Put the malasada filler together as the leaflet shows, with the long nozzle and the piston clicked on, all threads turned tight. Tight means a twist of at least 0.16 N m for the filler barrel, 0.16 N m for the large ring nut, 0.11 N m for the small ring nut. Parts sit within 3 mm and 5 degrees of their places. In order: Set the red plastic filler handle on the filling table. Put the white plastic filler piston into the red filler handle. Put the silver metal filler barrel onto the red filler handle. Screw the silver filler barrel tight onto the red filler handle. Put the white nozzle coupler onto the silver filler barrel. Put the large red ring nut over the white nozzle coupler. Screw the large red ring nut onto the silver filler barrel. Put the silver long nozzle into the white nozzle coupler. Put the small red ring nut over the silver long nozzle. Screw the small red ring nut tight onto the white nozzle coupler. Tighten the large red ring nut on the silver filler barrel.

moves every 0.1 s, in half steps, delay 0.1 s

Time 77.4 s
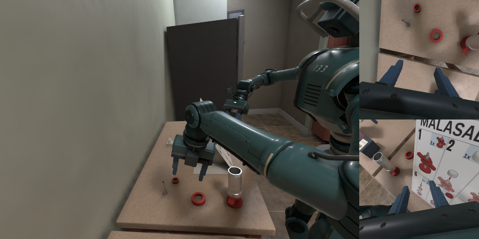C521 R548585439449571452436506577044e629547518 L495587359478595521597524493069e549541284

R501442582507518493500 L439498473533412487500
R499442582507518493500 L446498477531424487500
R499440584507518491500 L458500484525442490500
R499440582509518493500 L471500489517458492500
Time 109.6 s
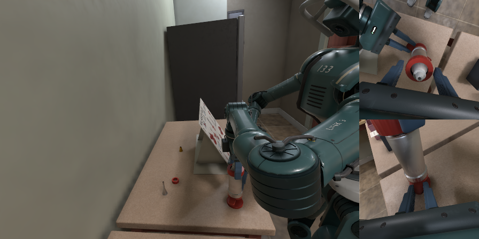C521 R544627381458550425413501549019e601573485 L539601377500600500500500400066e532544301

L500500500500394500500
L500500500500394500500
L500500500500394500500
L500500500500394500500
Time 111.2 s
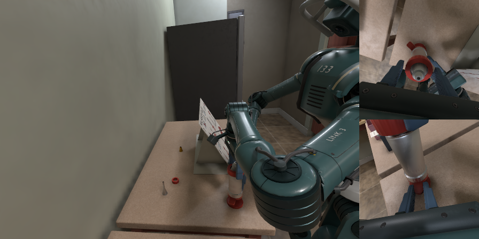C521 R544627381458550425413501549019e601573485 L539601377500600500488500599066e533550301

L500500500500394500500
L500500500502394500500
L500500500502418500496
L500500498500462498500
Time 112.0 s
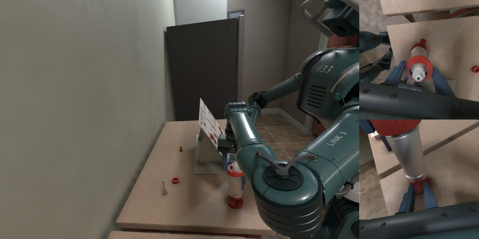C521 R544627381458550425413501549019e601573485 L539601376500600501410500544058e534553301

L500500500500500500496
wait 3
L500500500500546500500
L500500500500592500500
L500500500500606500500e496486500
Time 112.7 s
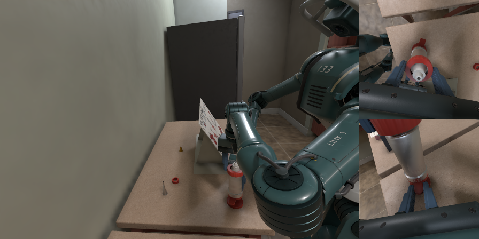C521 R544627381458550425413501549019e601573485 L539601376500600501417500556056e534553301

L500500500500606502500
L500500500500606502500
L500500500500608500500
L500502500500608500500
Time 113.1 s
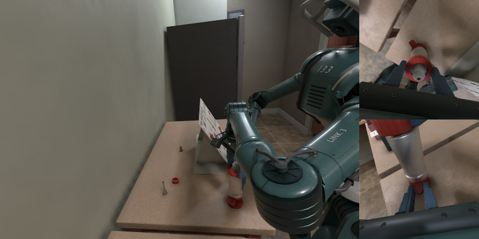C521 R544627381457550425413500549019e601573485 L539601376500600501484499599056e533550301

L500502500500606500500e498490500
L500502500500606502500
L500502500500608502500
L500502500500608500500
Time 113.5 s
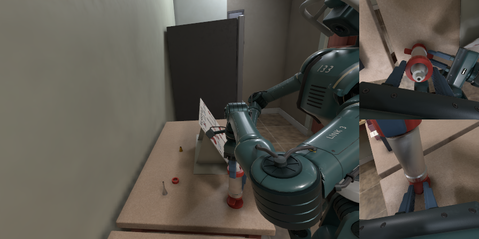C521 R544627381458550425413501549019e601573485 L539601377500600501562499579056e533548301

L500502500500606500500
L500502500500606500500e496484502
L500502500500608502500
L500502500500608502500
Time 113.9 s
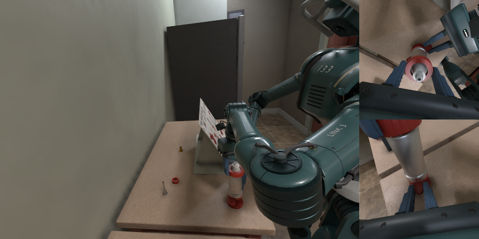C521 R544627381457550425413501549019e601573485 L539601377500600501600499509056e532546301

L500502500500606502500
L498502500500606502500
L498502500500608502500
L498502500500608502500
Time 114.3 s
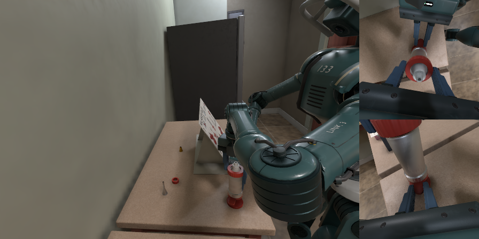C521 R544627381457550425413500549019e601573485 L539601376500600500574500433056e532545301

L500502500500606500500
L500502500500606500500e498490500
L500502500500608500500
L500502500500608500500
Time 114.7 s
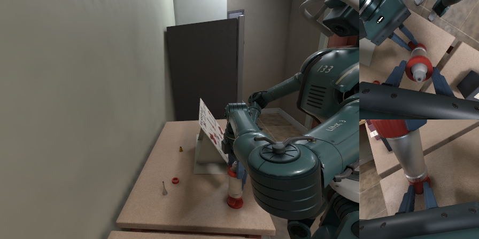C521 R544627381458550425413501549019e601573485 L539601376500600500501500400056e531543301

L500502500500606500500
L500502500500606500500
L500502502500608500500e498492498
L500502502500608500500
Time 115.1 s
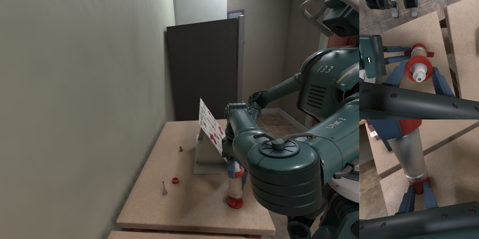C521 R544627381458550425413501549019e601573485 L539602376500600500428500431056e531542301

L500502502500600500500
L500502500502562500500
hold
L500502500500502500500
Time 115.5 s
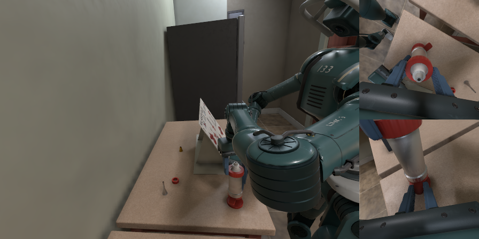C521 R544627381457550425413501549019e601573485 L539602376500600500400500491056e531541301

hold
L500502500500500500510
hold
hold
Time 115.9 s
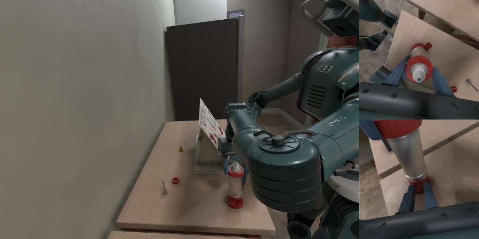C521 R544627381457550425413501549019e601573485 L539602376500600500400500493060e531541301

hold
L500498500500492500500
L500498500500454500500
L500498500500414500500e500500500
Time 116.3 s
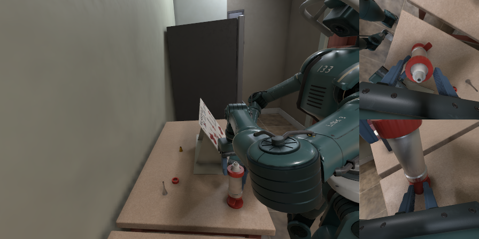C521 R544627381458550425413501549019e601573485 L539602376500600500400500490066e531541301

L500498500500396500500
L500500502500392500500
L500500500500392500500
L498500500502392500500
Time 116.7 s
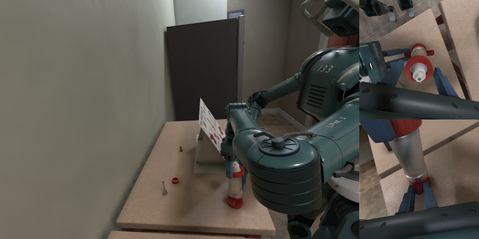C521 R544627381458550425413501549019e601572485 L539602376500600500433500426066e531542301

L500500500502392500500e502504498
L500500500500394500500
L500500500500394498500
L500500500500392498500
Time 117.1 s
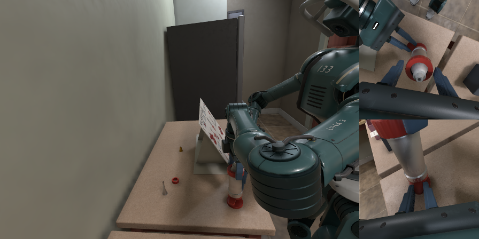C521 R544627381458550425413501549019e601573485 L539601376500600500508500400066e532544301

L500500500500392500500
L500500500500394500500e500500502
L500500500500394500500
L500500500500392500500
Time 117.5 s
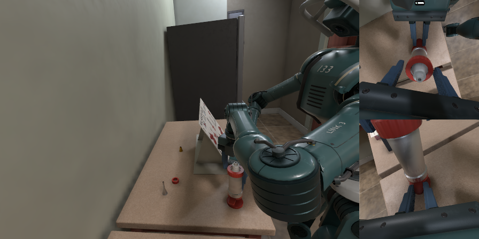C521 R544627381458550425413501549019e601573485 L539601377500600500579500438066e532545301

L500500500500392500500
L500500500500394500500
L500500500500394500500
L500500500500392500500
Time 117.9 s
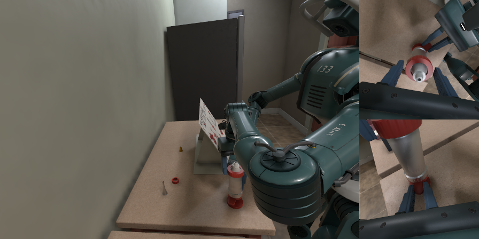C521 R544627381458550425413501549019e601573485 L539601377500600500599500516066e532547301

L500500500500392500500
L500502500500394500500e500500500
L500502500500394500500
L500500500500392500500
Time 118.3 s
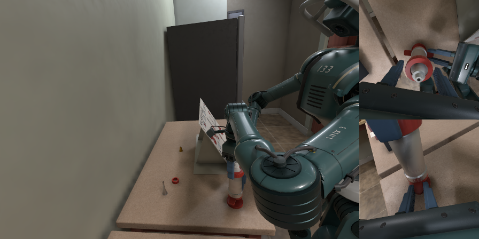C521 R544627381458550425413501549019e601572485 L539602377500600500555500583066e533548301

L500500500500392500500
L500500500500392500500
L500500500500394500500
L500500500500394500500
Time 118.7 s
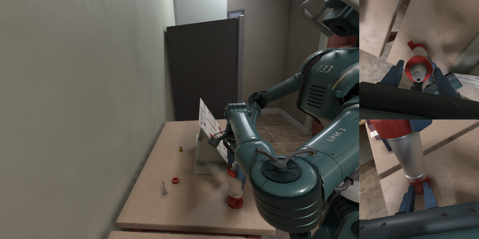C521 R544627381458550425413501549019e601572485 L539602377500600501476500597066e533551301

L500500500500392500500
L500500500500400500500e500504500
L502500500500440500500
L500500500500480500500
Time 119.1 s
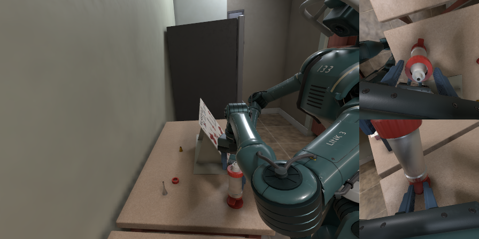C521 R544627381458550425413501549019e601573485 L539602377500600501414500550066e534553301

L500500500
L500500500500500500496
hold
hold
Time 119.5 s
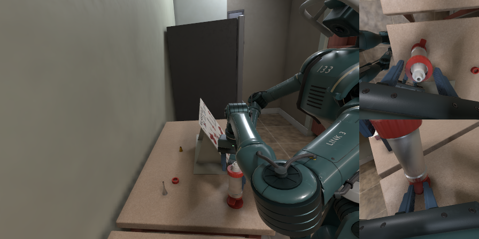C521 R544627381458550425413501549019e601573485 L539601377500600501409500542066e533553301

L500500500500500500496
hold
L500500500500500500496
hold
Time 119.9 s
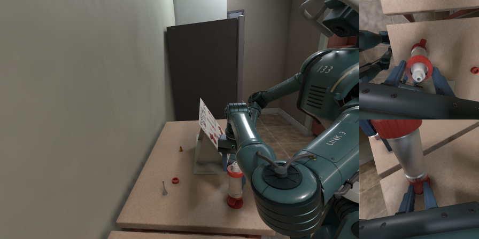C521 R544627381458550425413501549019e601573485 L539601377500600501409499542058e533553301

hold
hold
L500500500500500500496
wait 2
L500500500500546500500
L500500500500590500500
L500500500500604500500
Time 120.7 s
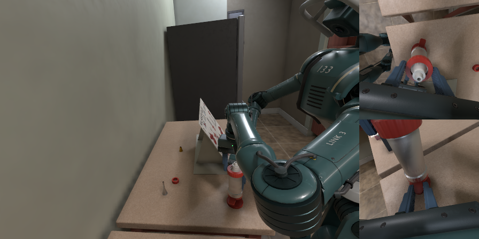C521 R544627381458550425413501549019e601573485 L539601377500600501416500555057e533552301

L500500500500606500500
L500500500500606500500
L500502500500606500500e498488500
L500502500500606500500
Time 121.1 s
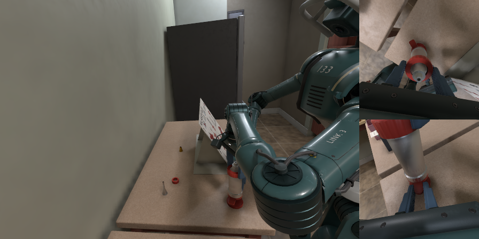C521 R544627381458550425413501549019e601573485 L539602377500600501481499598057e533551301

L500502500500606500500
L500502500500606502500
L500502500500606502500
L500502500500606500500e496486500
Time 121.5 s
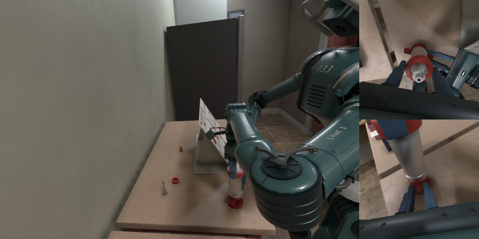C521 R544627381457550425413501549019e601573485 L539602377500600501559499581057e533549301

L498502500498606500500
L500502500500606502500
L500502500500606502500
L500502500500606502500
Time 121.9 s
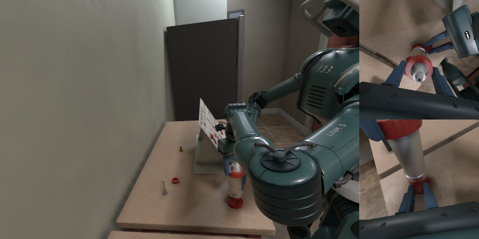C521 R544627381457550425413501549019e601573485 L539602376500600501599500513057e532547301

L498502500500606502500
L498502500500606502500
L498502500500606502500e498490502
L500502500500606502500
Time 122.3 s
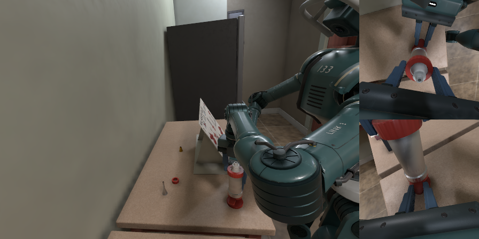C521 R544627381457550425413500549019e601573485 L539602376500600501577500437057e532546301

L500502502500606500500
L500502502500606500500
L500502500500606500500
L500502500502606500500e500488498
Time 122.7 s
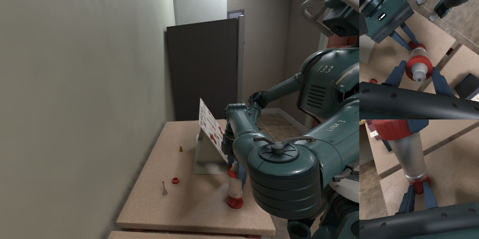C521 R544627381457550425413501550019e601573485 L539602376500600500507500400057e531544301

L500502500500608500500
L502502500500610500500
L500500500500602500500
L500500500500564500500
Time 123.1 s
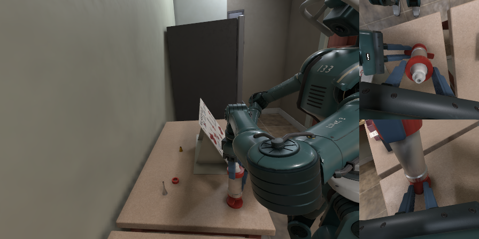C521 R544627381457550425414501550019e601573485 L539602376500600500433501426056e531542301

L500500500500524500500
hold
L500500500
L500500500500504500500
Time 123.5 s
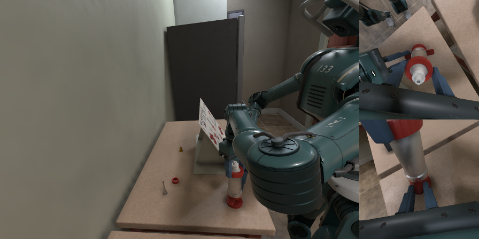C521 R544627381457550425413501550019e601573485 L539602376500600500415500447056e531542301

L500500500500520500500
L500500500500534500500
L500500500500524500500
L502500502500510500500
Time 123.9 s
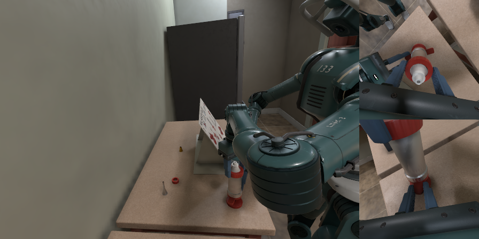C521 R544627381457550425414501550019e601573485 L539602376500600500409500458056e531542301

hold
hold
L500500500500504500521
hold
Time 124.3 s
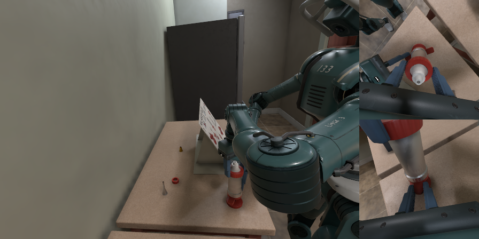C521 R544627381457550425414501551019e602574485 L539602376500600500408500461056e531542301

hold
hold
L500496500
L500478500
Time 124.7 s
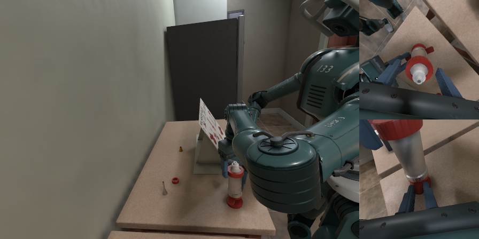C521 R544627381458550425413501549019e601572485 L539602377500600500407500463077e531542301

L498458500502496500497
L484446504502474502500
L469450509503448506496e496476500
L451480515507422507500e497486506
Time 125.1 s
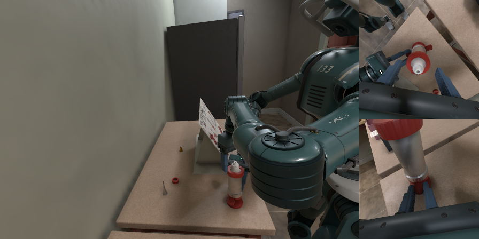C521 R544627381458550425413501549019e601572485 L537594377499600501411500455074e531539301

L439510518511404507496
L435524518513398507500
L435526516515396509496
L435526516519396506500
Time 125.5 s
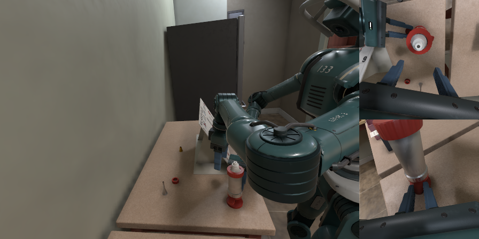C521 R544627381458550425413501549019e601573485 L525594380492600505460501409066e530538302

L435524518521396506496
L437524518522398504500
L437524518524398504496
L435524518528398503500
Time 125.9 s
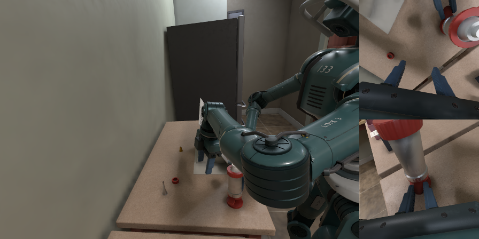C521 R544627381458550425413501549019e601573485 L511600384482598509537515408058e530543304

L435524518530398501496e499522512
L435526516532400499500e499522514
L435526518534400499496e500524516
L435524518538402498500
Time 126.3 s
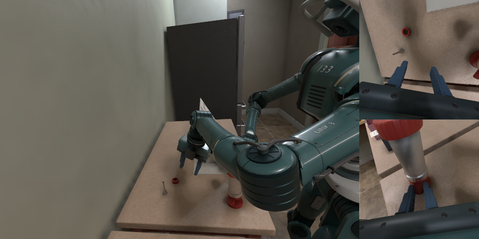C521 R544627381458550425413501549019e601572485 L496605388474596513589529466050e529548308

L435522518540402498496
L437522518542402496500
L437524518544406496496
L441522516542412496500
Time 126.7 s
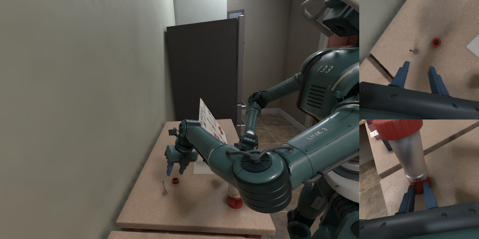C521 R544627381458550425413501549019e601572485 L482611392465592517586525545042e530555313

L447520515540422494500
L463524512530446495500
L480528506516472498500
L492518503506488501500
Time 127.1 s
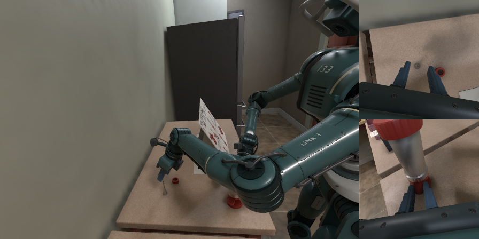C521 R544627381458550425413501549019e601572485 L471616395458589520547502588038e531562319

L498504502502496502497
hold
hold
hold
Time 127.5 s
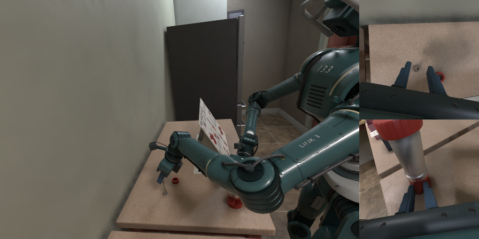C521 R544627381458550425413501549019e601572485 L470618396456588520542500591035e531563319

hold
L500516500
L500532500500500500496
L500542500
L498544500500500500496
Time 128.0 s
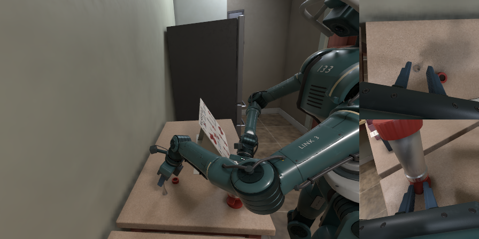C521 R544627381458550425413501549019e601572485 L470623396457588520542500591031e532565320

L500536500
L500522502
L500510500
hold
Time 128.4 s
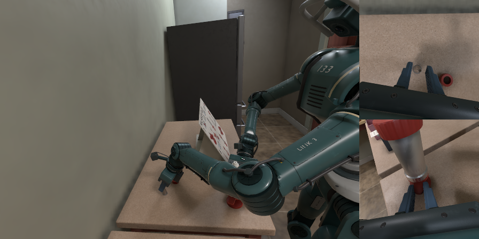C521 R544627381458550425413501549019e601572485 L469630396457588520542500591030e533567322

hold
L500500500500500500470
hold
hold
hold
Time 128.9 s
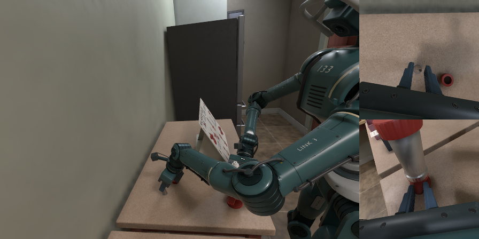C521 R544627381458550425413501549019e601572485 L470630396457588520542500591019e533568322

hold
hold
L500498500
L502480500
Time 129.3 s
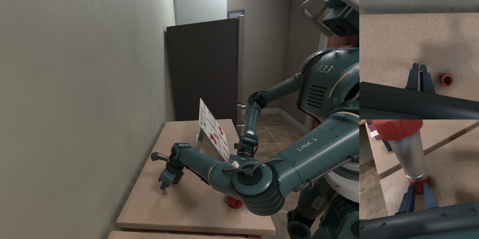C521 R544627381458550425413501549019e601572485 L470630396457588520542500591006e533568322

L508460497500498500500
L531448493500488498500
L555444487500478496500
L571442481499472494500
